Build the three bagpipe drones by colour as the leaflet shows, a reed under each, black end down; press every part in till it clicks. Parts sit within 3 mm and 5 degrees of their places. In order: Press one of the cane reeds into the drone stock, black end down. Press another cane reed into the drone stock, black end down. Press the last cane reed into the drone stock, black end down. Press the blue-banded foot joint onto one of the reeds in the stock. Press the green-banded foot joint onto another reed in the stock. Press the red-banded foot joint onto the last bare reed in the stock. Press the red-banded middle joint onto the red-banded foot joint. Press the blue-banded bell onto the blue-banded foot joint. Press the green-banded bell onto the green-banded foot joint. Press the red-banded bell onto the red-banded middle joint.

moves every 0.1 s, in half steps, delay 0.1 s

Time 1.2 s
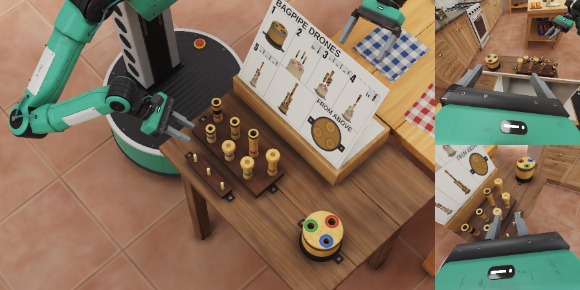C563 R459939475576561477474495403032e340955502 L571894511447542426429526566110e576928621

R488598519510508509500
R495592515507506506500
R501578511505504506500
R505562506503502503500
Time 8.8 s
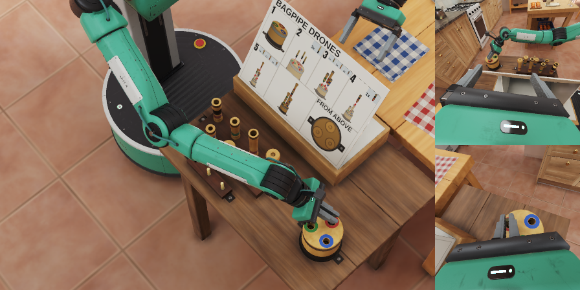C563 R555957418570567478469501405007e441937484 L572894511447542426429526566110e576928621

R496530501501502502500
R498532501503502503500
R496530501503500505500
R496538501504500507500
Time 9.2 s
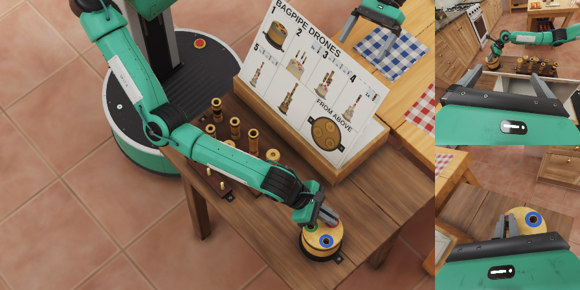C563 R555959418570567477469501405007e442937484 L571894512447542426429526565110e576928621

R496544499505500510500
R496550499
hold
hold
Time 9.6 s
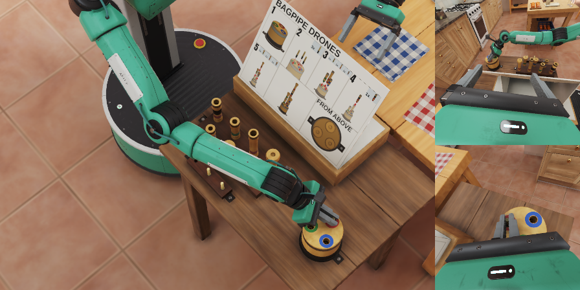C563 R555960418570568478469501405007e443936484 L571894512447542426429526565110e575928621

hold
hold
R496528501503500505500
R496512501501500502500e502508507
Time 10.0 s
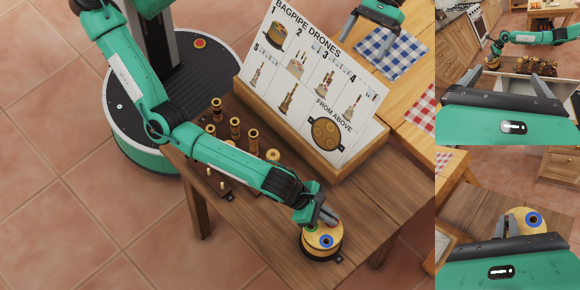C563 R555960418570568478469501405007e443936484 L571894512447542426429526565110e575928621

R498500501500500500500
R498492501499500498500
R498490501
hold
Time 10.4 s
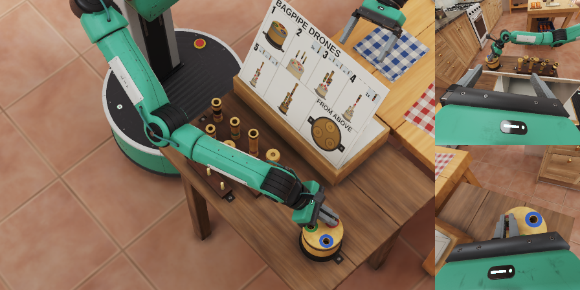C563 R555960418570568478469501405007e442938484 L572894511447542426429526566110e576928621

hold
hold
R498490501498500499515
hold
hold
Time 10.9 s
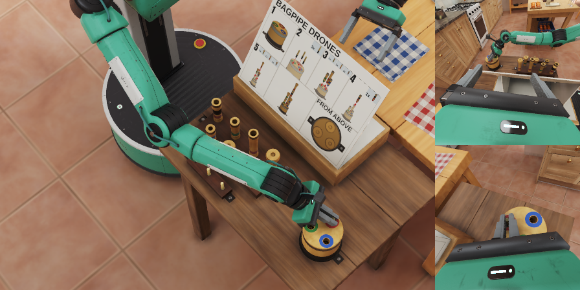C563 R555959418570568478469501405013e442938484 L572894511447542426429526566110e576928621

hold
hold
hold
hold
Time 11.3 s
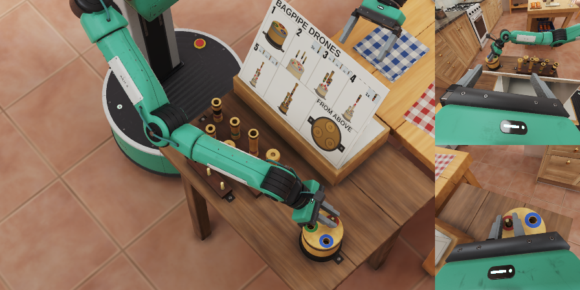C563 R555959418570567477469500405022e442938484 L572894511447542426429526566110e576928621

hold
R495476503
R488454505
R457448512
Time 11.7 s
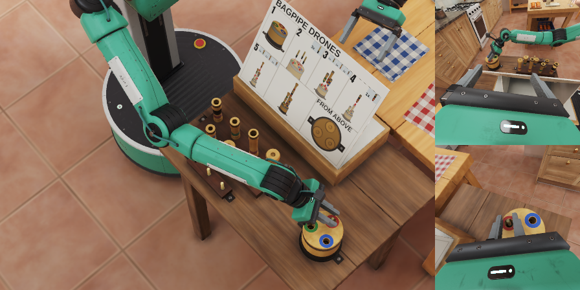C563 R554954419570567477469500405022e441937483 L572894511447542426429526566110e576928621

R424456523
R407462531501502498500
R406466534e424542496
R407474537502502501500e427538499
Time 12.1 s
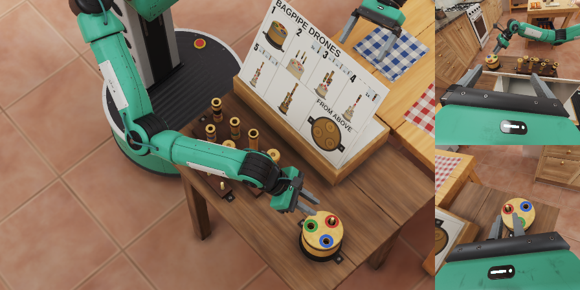C563 R536946425571567476468500405022e424946480 L571894511447542426429526566110e576928621

R406480541502502501504e425534500
R406490543500502500500e419534505
R407496545500504500500e418534509
R408506548500504500500e418534515
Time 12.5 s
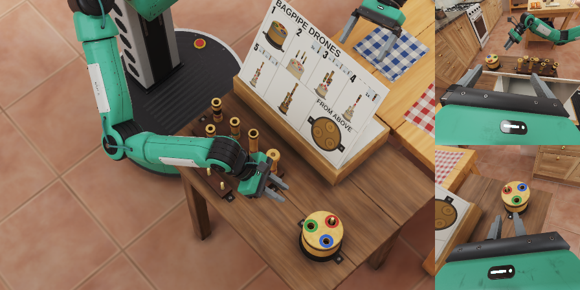C563 R519943433570567475466500406026e410952481 L571894511447542426429526566110e576928621

R412514551502504501500e418534521
R413522553502506501500
R417532554500506500500
R421538554500506500500
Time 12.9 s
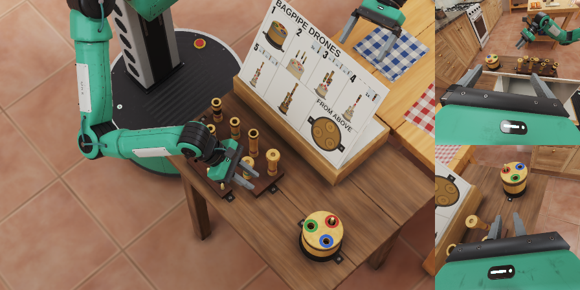C563 R500947444569567472462501407026e391960485 L571894511447542426429526566110e576928621

R421540554500508500500
R423542556500508500500e417526552
R425544555500506500500e419522555
R431544550500506500500e421516554
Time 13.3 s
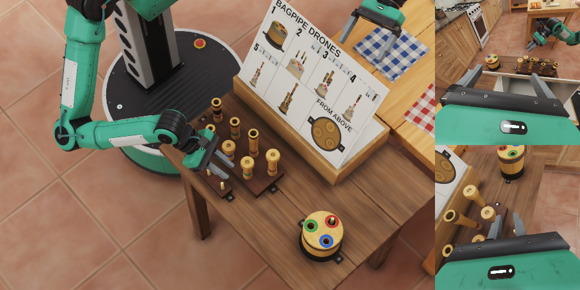C563 R481957458568567468457501410026e366967498 L571894511447542426429526566110e576928621

R439542544500506500500e430510552
R452538536499506502500e446506547
R465534525e461506538
R481528515500502500500e478506525
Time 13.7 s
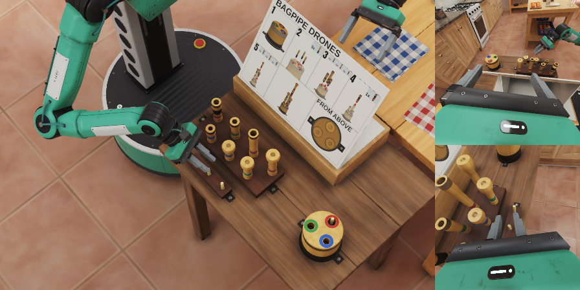C563 R471965465566567466454500411026e355968507 L571894511447542426429526566110e576928621

R491520508e490504514
R497508503e499502504
Re504502499
hold
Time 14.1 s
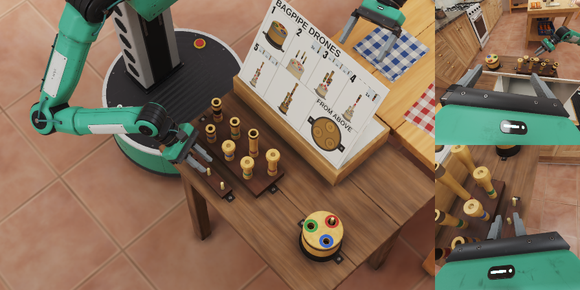C563 R469969466566567466454500411026e351969511 L571894511447542426429526566110e576928621

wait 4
R501498502
hold
hold
hold
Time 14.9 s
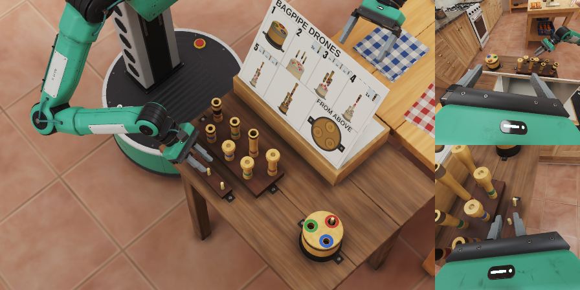C563 R470969467566567466454500411026e352969511 L571894511447542426429526566110e576928621

R502512499
R505524497
R505528497
R505524497
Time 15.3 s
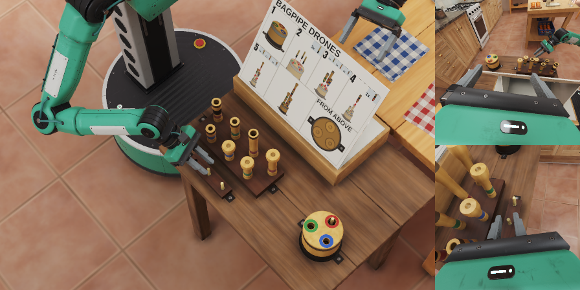C563 R470972466566567466454500411026e352970512 L571894511447542426429526566110e576928621

R504520499
R502514501
R500506500
hold
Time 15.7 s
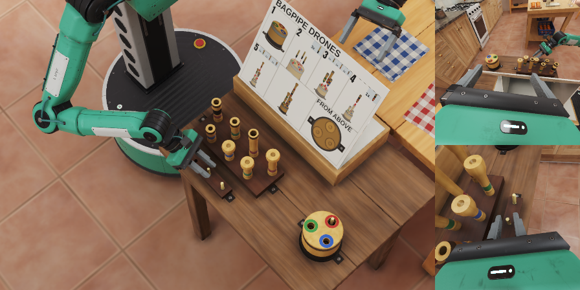C563 R471976465566567466454500411026e352971513 L571894511447542426429526566110e576928621

hold
R499498502500500500474
hold
hold
hold
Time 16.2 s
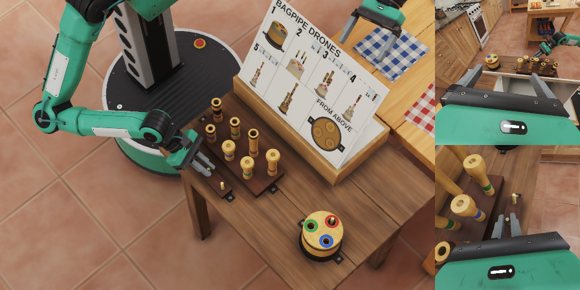C563 R471976465566567466454500411008e352971513 L571894511447542426429526566110e576928621

hold
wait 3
R498478501
R500456500
R510440495
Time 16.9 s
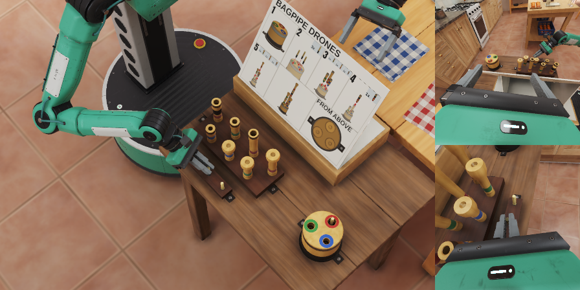C563 R471973465566567466453500411007e352971513 L571894511447542426429526566110e576928621

R521434485
R542438471500498500500
R563444456500496500500
R576456448
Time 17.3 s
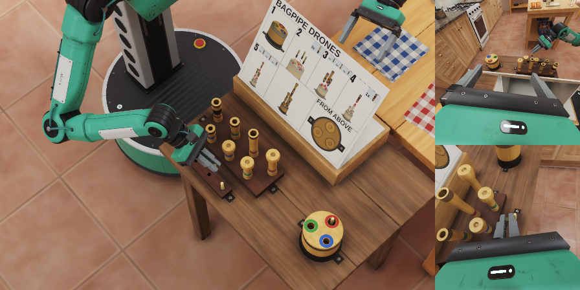C563 R478960460566567466454500411007e361969503 L571894511447542426429526566110e576928621

R579466445501498498500
R579472445501496498500
R579476445
R581478445498498499500e594480472
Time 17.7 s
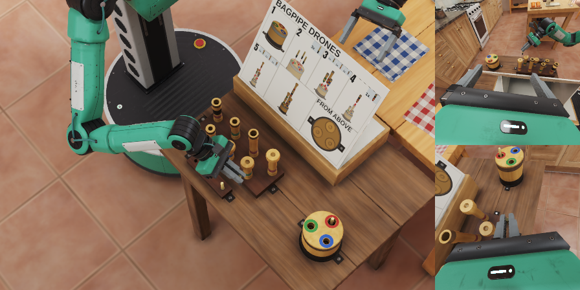C563 R496954447567567468456501410007e381965492 L571894511447542426429526566110e576928621

R583480446498496499500
R582482443
R582482443500498500500
R582482443500498500500
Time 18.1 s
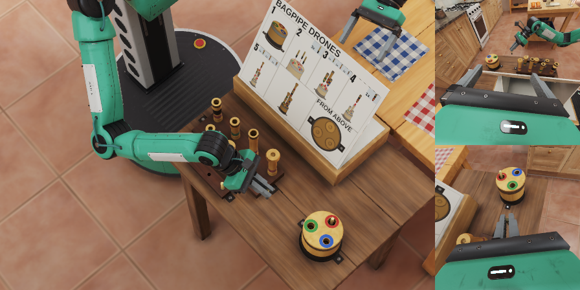C563 R514950434567567469458501409007e401959485 L571894511447542426429526566110e576928621

R581486445498498499500
R574490447499498498500e582458491
R567494451499498498500e576460496
R556500460498498499500e566462497
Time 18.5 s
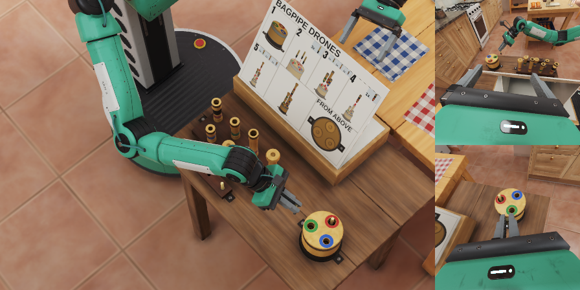C563 R532947422568567471460501408007e419949481 L572894511447542426429526566110e576928621

R544506471
R526510483
R511512491500500500500
hold
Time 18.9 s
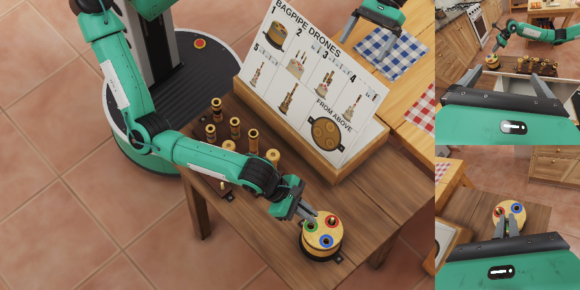C563 R541948416568567471461500408007e430943481 L572894511447542426429526566110e576928621

R500502500
R498500501
hold
hold
hold
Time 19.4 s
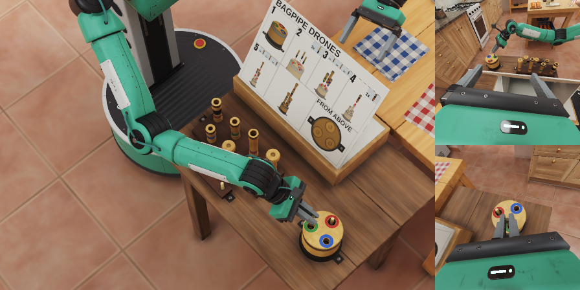C563 R541949416568567471461500408007e430943481 L572894511447542426429526566110e576928621

hold
R496498501
hold
R498498501
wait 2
R499508502
R499518502
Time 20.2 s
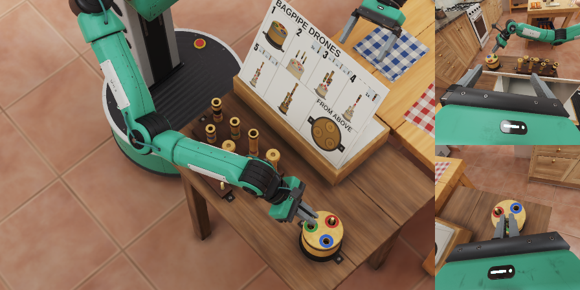C563 R541949416568567471461500408007e430943481 L571894511447542426429526566110e576928621

R499526502
R499528502
R498530501
R498532501
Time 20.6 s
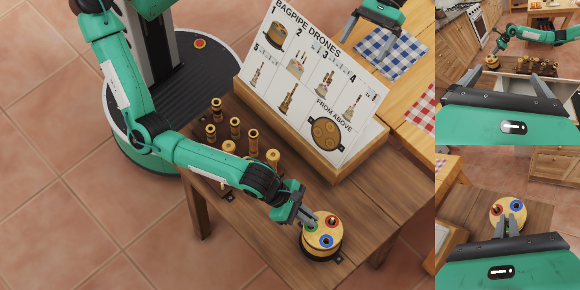C563 R541955416568567471461500408007e429945482 L571894511447542426429526566110e576928621

R498530501502500501500
R498528501503500503500
R498530501503500505500
R498540501504500507500
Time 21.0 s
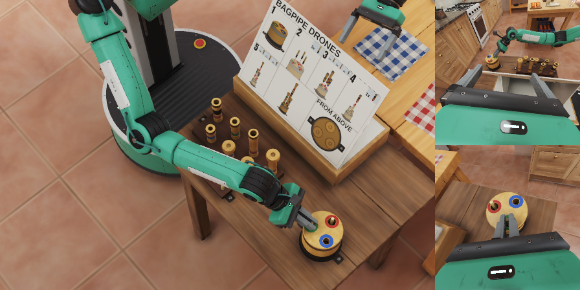C563 R541959416568567471461501408007e429946483 L571894511447542426429526566110e576928621

R498546501506500508500
R498550501
R498550501506500508500
hold
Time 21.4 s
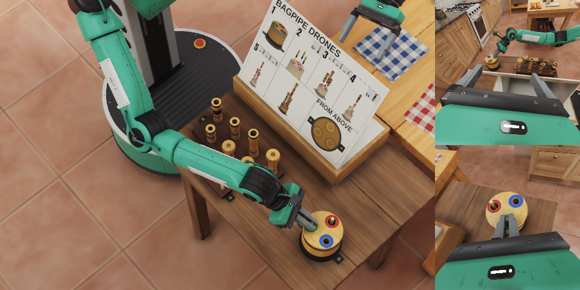C563 R541960416568567471461500408007e429946483 L571894512447542426429526565110e575928621

hold
R498530501505500506500
R498512501501500502500
R499500502502500501500e505502504
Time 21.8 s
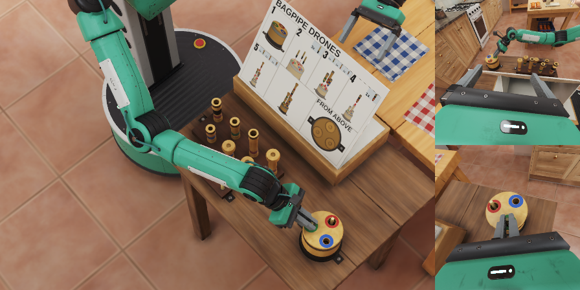C563 R541960416568567471461500408007e429946482 L572894511447542426429526566110e575928621

R499492502501500498500e507502504
R499490502
hold
hold
